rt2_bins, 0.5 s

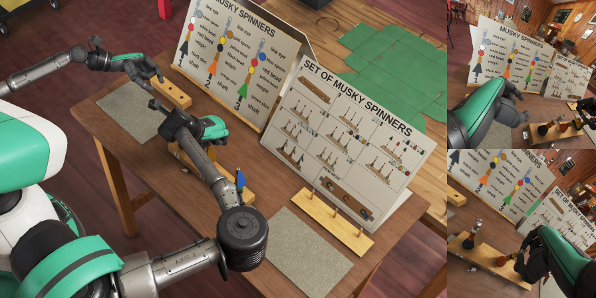R 522 5 146, 7 -2 -100, 100 0 7, 1, tips 18 35 106, 19 57 107, 7 45 63, -11 43 56, -22 42 51. L 542 257 178, 12 -86 -50, -99 -13 0, 14, tips 15 -27 124, 15 -68 126, 6 -43 74, -10 -40 66, -21 -39 60. Base. Camera -10 -590 1181, 42 43 -80, 72 -69 1

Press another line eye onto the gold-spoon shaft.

0 127 128 118 127 129 128 254 129 137 122 130 121 122 128 128 128 128 128 127 128 128 128 128 128 128 128 128 128 218 128 128 128 128 128 128 128 128 128 128 128 128 128 128 128 128 128 128
